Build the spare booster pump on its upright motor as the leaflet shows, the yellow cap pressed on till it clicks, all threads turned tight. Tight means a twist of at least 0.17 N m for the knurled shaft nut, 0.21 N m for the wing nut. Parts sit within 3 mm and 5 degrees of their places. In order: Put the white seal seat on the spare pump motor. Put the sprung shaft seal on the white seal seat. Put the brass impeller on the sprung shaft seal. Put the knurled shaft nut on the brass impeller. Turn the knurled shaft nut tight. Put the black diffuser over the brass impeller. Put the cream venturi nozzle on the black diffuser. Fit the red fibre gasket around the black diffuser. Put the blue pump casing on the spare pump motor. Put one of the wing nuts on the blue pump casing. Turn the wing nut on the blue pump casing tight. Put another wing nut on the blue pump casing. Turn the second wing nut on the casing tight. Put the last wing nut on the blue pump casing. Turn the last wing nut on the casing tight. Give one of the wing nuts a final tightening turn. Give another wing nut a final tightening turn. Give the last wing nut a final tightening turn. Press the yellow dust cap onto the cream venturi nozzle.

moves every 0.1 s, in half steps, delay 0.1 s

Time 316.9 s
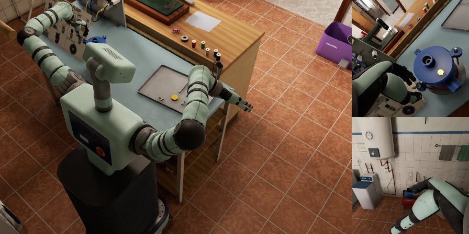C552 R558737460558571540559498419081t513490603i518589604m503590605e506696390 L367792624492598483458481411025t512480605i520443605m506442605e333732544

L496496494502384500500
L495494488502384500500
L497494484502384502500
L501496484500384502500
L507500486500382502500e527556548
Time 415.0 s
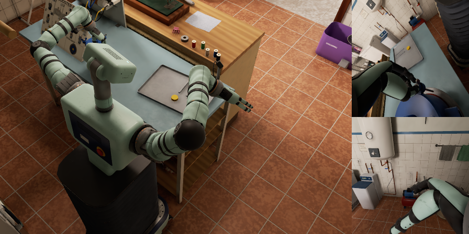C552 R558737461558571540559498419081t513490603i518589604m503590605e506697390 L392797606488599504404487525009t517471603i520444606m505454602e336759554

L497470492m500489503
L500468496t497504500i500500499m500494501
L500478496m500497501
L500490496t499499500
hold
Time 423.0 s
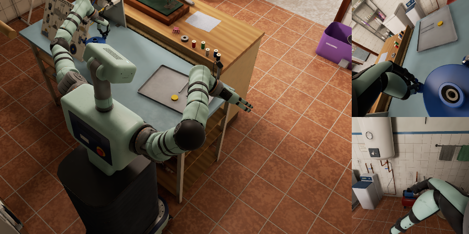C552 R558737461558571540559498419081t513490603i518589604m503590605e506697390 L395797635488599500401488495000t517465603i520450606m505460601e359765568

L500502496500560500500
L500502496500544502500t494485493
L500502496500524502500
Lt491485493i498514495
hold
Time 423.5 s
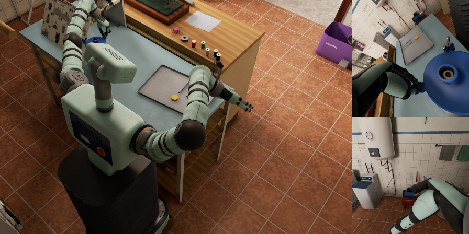C552 R558737460558571540559498419081t513490603i518589604m503590605e506697390 L395797635489599504405488527000t519466603i519450606m505460601e371761572

hold
L498502496500510500500
L498502496500516500500t490485493
L498502496498512502500
hold
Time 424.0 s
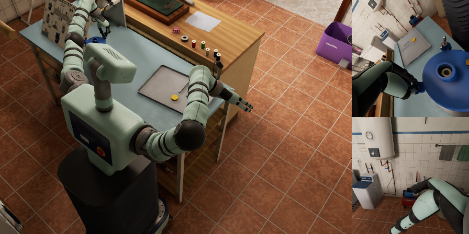C552 R558737460558571541559498419081t513490603i518589604m503590605e506697390 L395797635489599504407488534000t519465603i518450606m505460601e374760572

L498502496500502500500t488485493i500514495
Lt496485493i499515494
hold
L498498498500500500500
hold
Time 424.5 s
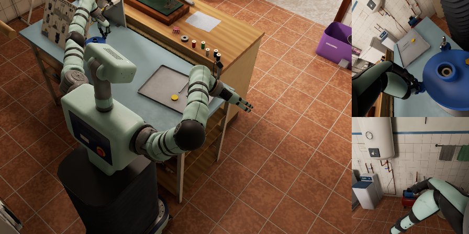C552 R558737460558571540559498419081t513490603i518589604m503590605e506697390 L395797635489599505407488534000t520465603i519450606m505460601e374760572

hold
hold
L500498498500500500500
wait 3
L498498496500498500500t497486494i499513495
L498500496498488500500t498493497i500506498
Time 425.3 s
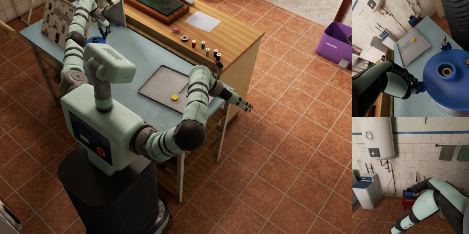C552 R558737460558571541559498419081t513490603i518589604m503590605e506697390 L395797635489599505406488533000t520465603i519450606m505460601e373760572

L496502496498474500500t501500500i499500500
L496502494500462500500t500501500i499499500m500499500
L496502494500458500500t500502500i499498500m500498500
L496500496500460498500t501502500i500498500m500497501
L498500496500464498500t501504500i500497499m500496500
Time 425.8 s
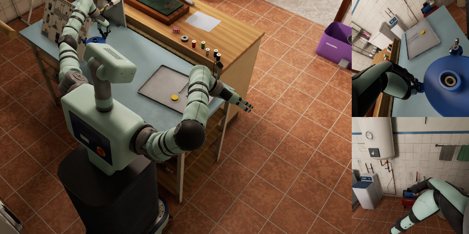C552 R558737460558571540559498419081t513490603i518589604m503590605e506697390 L395797635487599501401487504000t519466603i519448606m505458601e361765569

L500490494500478498500t498513501i500492499m500488502
L499478492t496517502i501493499m501487503
L500468494500498500500t495512502i501496500m501488503
L500466494t496504501
L500478496m500497501
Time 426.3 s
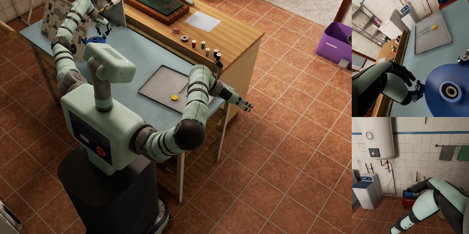C552 R558737461558571540559498419081t513490603i518589604m503590605e506697390 L394793634488599499401488490027t515481605i520441605m505444604e357763567

hold
Lt499499500
hold
L500494496t499499500i500501500
L496484494500492500500t500495499i500503499m500502499
L490474493500484500500t500499500i500501500m500501500
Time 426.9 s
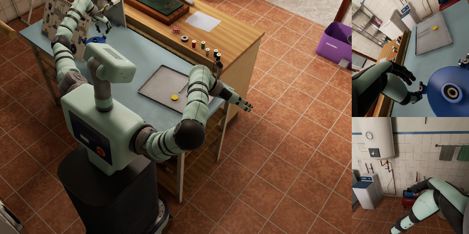C552 R558737461558571540559498419081t513490603i518589604m503590605e506697390 L394791634488599499401488489026t513480605i520441606m505442605e356762567

L481476491500476500500t500495499i500502499m500502499
L477484489500468500500t500501500i500500501m500500501
L475490490500464500500
L475492490500464498500
L477492489500464498500
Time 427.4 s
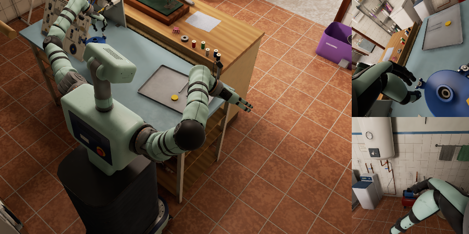C552 R558737461558571540559498419081t513490603i518589604m503590605e506697390 L389787632488599495408487462023t513478604i520443606m505443606e345758561

L477494489500466500500i500500499
L475494490500466500500
L475494490500464500500
L475496490500464500500
L475496490500464500500
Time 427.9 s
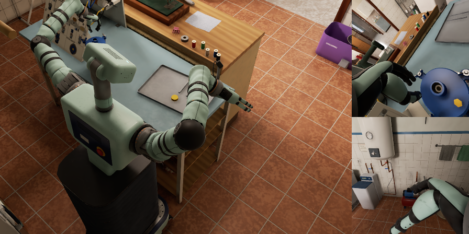C552 R558737461558571540559498419081t513490603i518589604m503590605e506697390 L382786630491599492427488433023t513478604i520443605m505443606e336750554

L475496490500464500500
L475498490500464500500
L475498490500466500500
L475498488500466500500
L477500487500464500500
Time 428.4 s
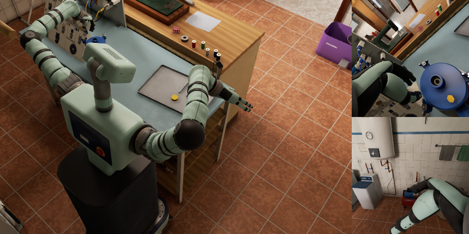C552 R558737461558571540559498419081t513490603i518589604m503590605e506697390 L375787627494599489453488412023t513478604i520443605m505443606e334734546

L477500487500464500500
L475502490500466500500
L475504492502466500500
L479508491500472500500
L485510491500482500500
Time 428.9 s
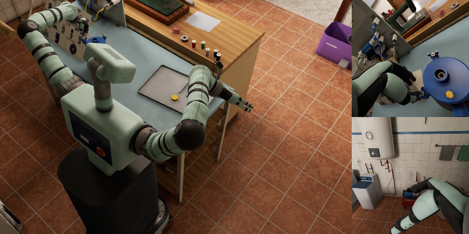C552 R558737461558571540559498419081t513490603i518589604m503590605e506697390 L369789625498599488485488402023t513478604i520443605m505443606e340720542

L492506495500492500500
hold
hold
L500512498
L500528498
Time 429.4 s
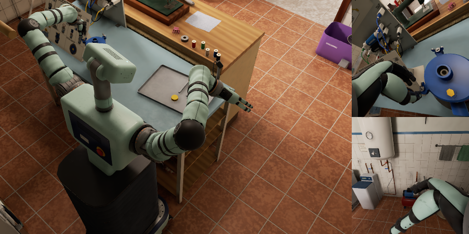C552 R558737461558571540559498419081t513490603i518589604m503590605e506697390 L368791625499599488491488401023t513478604i520443605m505443606e340721542

L500532498
L502528496t500498500i500502500m500504499
L500514496t500496500i500504500m500506499
hold
Lt500496500i500504500m500505500
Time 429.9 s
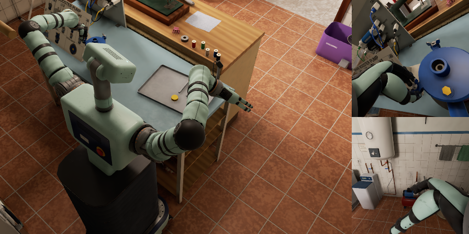C552 R558737461558571540559498419081t513490603i518589604m503590605e506697390 L368798625499599488490488401017t513476604i520445605m505447605e339724544

Lt500497500i500504500m500504500
Lt500497500i500504500m500499500
Lt500497500i500504500
Lt500496500i500505500
Lt500494498i499503499m500505499
Lt501487495i498507497m500509497
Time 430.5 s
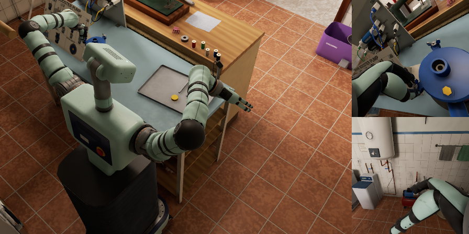C552 R558737461558571540559498419081t513490603i518589604m503590605e506697390 L368798625499599488490488401010t513472605i520450606m505448605e339724544

L500498496500502500500t502484493i498508496m499509496
L500498498500522500500t502485494i499509496m499506497
L502496498500540500500t501488496i499509497m500505498
L502496498502530500500t501487496
Lt500485494i498511496m500504499
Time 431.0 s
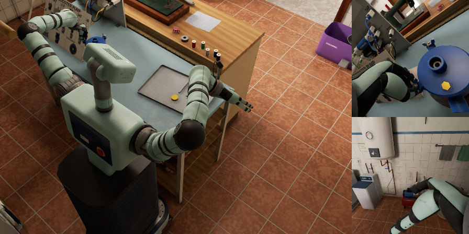C552 R558737461558571540559498419081t513490603i518589604m503590605e506697390 L367798625497599488473488405006t514470604i520449605m505454603e336727544

L502498498500502500500t500482493i498512496
Lt500481492i498513495m499504498
Lm500504498
L502498498500506500500
L502498498500532500500
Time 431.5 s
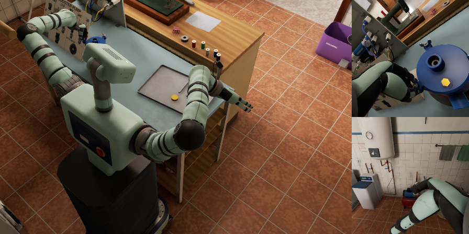C552 R558737460558571541559498419081t513490603i518589604m503590605e506697390 L367798625496599489470488405005t514470604i520450605m505455603e336727544

L502498498498558500500
L504498496500570500500m500501500
L504498496500570500500
L504498496500552500500
L504498496500530500500
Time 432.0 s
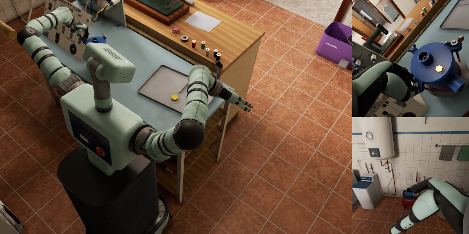C552 R558737461558571540559498419081t513490603i518589604m503590605e506697390 L367798625491599492426488434004t515470604i520449606m505457603e333737547

Lt497483493i498513495m500503498
L504498494500504500500
hold
hold
L504498496498532500500
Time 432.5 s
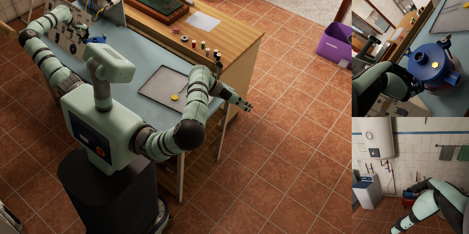C552 R558737461558571540559498419081t513490603i518589604m503590605e506697390 L367798625490599493421488440003t515470604i519449605m505459601e333738547

L504498496498562500500
L504498494500572500500t496482493m499500500
L504498494500574500500t494483493
L506498494500576502500t492482493i500514495m500501500
L506498494500572502500
